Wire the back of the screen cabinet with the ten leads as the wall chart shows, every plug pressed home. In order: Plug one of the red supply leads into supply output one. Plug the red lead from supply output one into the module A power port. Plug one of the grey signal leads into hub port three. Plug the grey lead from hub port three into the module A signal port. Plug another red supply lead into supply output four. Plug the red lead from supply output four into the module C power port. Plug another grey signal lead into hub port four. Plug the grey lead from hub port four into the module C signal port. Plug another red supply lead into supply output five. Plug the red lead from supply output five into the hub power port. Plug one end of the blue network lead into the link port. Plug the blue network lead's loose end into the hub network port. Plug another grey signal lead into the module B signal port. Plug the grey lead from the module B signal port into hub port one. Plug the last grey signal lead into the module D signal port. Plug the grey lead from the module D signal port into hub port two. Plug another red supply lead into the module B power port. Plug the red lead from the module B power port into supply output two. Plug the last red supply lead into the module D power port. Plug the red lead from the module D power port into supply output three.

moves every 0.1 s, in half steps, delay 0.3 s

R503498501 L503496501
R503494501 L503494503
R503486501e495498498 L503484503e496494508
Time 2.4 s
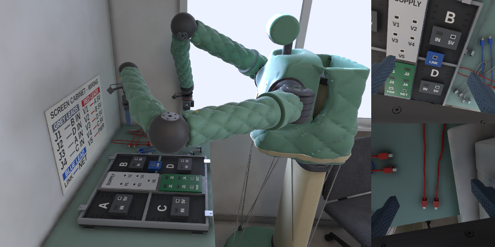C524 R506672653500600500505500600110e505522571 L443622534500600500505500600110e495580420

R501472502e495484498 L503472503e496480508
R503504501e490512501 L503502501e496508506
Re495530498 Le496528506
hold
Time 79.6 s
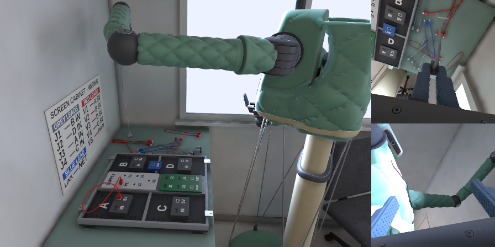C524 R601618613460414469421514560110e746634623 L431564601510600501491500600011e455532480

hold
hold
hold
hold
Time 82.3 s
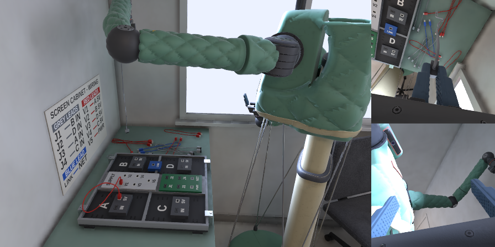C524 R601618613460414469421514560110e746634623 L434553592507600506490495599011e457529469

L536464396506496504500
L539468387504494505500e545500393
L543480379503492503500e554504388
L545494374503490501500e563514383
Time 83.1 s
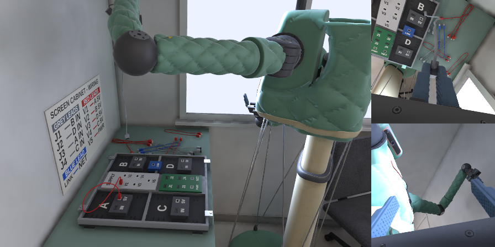C524 R601618613460414468421514560110e746635623 L447543552499599514484486598011e474530428

L546500370505478496500
L543500373505476496500
L541500375507474495500
L539500376509472495500
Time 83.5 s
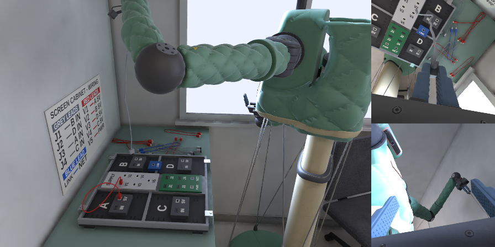C524 R601618613460414468421514560110e745634623 L456543524498599517472483595011e493534404

L539498374509468495500
L539498374509468495500e638530427
L536498377511466494500e638536441
L534496378513466494500e637540448
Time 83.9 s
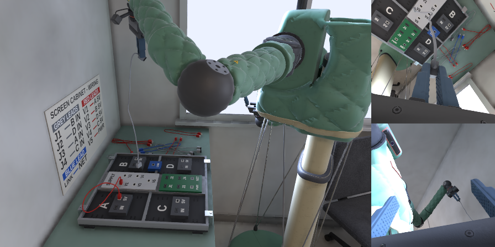C524 R601618613460414468421514560110e745635623 L463544501498598521457480588011e518539383

L531496375513464494500
L532498372513462494500
L530496373513462494500e631530475
L529494378513464494500e617530485
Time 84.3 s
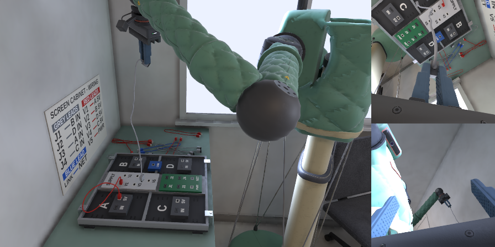C524 R601617613460414468421514560110e745635623 L471544472495595529435475571011e547545370

L525496383514464493500e607530490
L521498391513466494500e594524495
L518508399511470490500e578520498
L516520407510472486500e570510501
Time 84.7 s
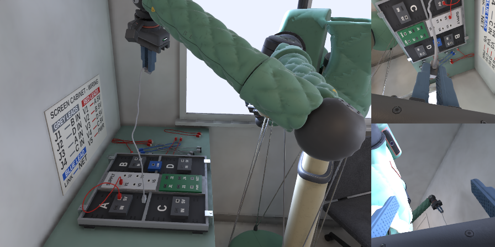C524 R602617613460414468421514560110e745634623 L477544446491593537417472549011e573552365

L515536423507476485500e560508502
L515542427507478483500e552502503
L513546440506482481500
L510546450504484482500e540478501
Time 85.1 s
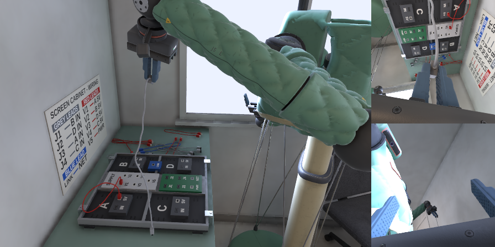C524 R602617613460414468421514560110e745635623 L481545426488590542408474530011e590556364

L508546461505486483500e540456501
L508546470503488484500
L508544480503492484500
L503542490501496485500
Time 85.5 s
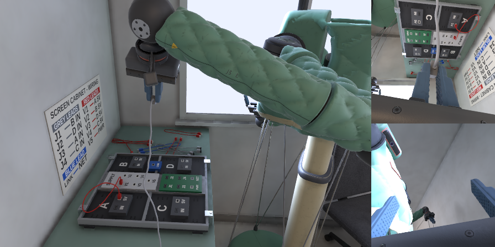C524 R602617613460414468421514560110e745635623 L484556410494589546402486513011e601555365

L499526498500498489500
L499510503
hold
hold
